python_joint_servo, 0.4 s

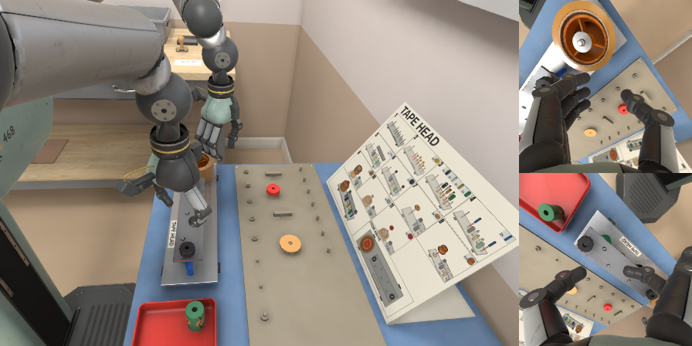R joints 127 31 -113 129 -69 22 51, 407 -122 146, 1 0 -100, -71 71 -1, 50, tips 0 -36 134, 23 103 129, 0 31 131, -23 102 129. L joints 128 25 -126 113 -60 24 36, 491 127 125, 1 -1 -100, 74 67 0, 45, tips 0 32 145, 23 -31 146, 0 -30 147, -23 -30 147. Torso joints 712. Base. Camera 476 -539 583, 14 77 -63, 99 -12 7
right.servo_j([2.209, 0.542, -1.965, 2.244, -1.200, 0.383, 0.884])
right.gripper.move(0.050)
right.move_thumb(0.000, -0.036, 0.134)
right.move_index(0.023, 0.103, 0.129)
right.move_middle(0.000, 0.031, 0.131)
right.move_ring(-0.023, 0.102, 0.129)
left.servo_j([2.230, 0.436, -2.196, 1.967, -1.043, 0.416, 0.622])
left.gripper.move(0.045)
left.move_thumb(0.000, 0.032, 0.145)
left.move_index(0.023, -0.031, 0.146)
left.move_middle(0.000, -0.030, 0.147)
left.move_ring(-0.023, -0.030, 0.147)
torso.move(0.712)
base.move(0.000, 0.000, 0.000)

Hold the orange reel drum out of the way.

right.servo_j([2.207, 0.540, -1.968, 2.240, -1.199, 0.381, 0.881])
right.gripper.move(0.044)
right.move_thumb(0.000, -0.034, 0.131)
right.move_index(0.023, 0.102, 0.129)
right.move_middle(0.000, 0.029, 0.130)
left.servo_j([2.316, 0.543, -2.209, 2.224, -1.026, 0.364, 0.079])
left.move_thumb(0.000, 0.033, 0.145)
left.move_middle(0.000, -0.031, 0.146)
